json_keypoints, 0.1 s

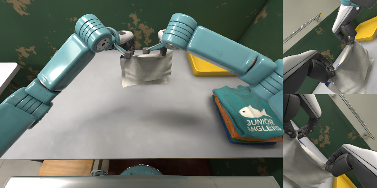R 598 -90 189, 21 -8 -97, 98 4 21, 0, tips 13 43 122, 18 55 125, 4 54 124. L 588 49 188, 21 -11 -97, -91 35 -23, 0, tips 17 -42 122, 21 -56 124, 4 -55 124. Base. Head 0 56. Camera 154 0 532, 56 0 -83, 0 -100 0
{"right": {"points": [572.2, -80.2, 305.5, 587.7, -90.6, 186.6, 607.3, -89.8, 190.7], "thumb": [12.8, 42.7, 122.4], "index": [18.0, 54.9, 124.6], "middle": [3.7, 54.0, 124.4]}, "left": {"points": [563.1, 61.8, 305.1, 578.9, 52.7, 186.1, 597.1, 45.7, 190.7], "thumb": [16.8, -41.9, 122.4], "index": [21.2, -55.9, 124.1], "middle": [4.1, -55.2, 123.6]}, "base": [0.0, 0.0, 0.000], "head": [0.000, 0.980]}

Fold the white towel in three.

{"right": {"points": [558.1, -80.6, 297.0, 571.4, -89.2, 177.6, 591.0, -88.8, 181.5], "thumb": [18.6, 64.0, 112.6], "index": [19.5, 38.4, 117.5], "middle": [4.1, 46.8, 120.8]}, "left": {"points": [552.0, 62.5, 296.7, 564.5, 54.0, 177.3, 582.6, 46.5, 181.4], "thumb": [18.6, -62.2, 113.1], "index": [19.7, -42.2, 118.6], "middle": [4.4, -49.4, 120.8]}, "base": [0.1, 0.0, 0.000], "head": [0.001, 0.978]}
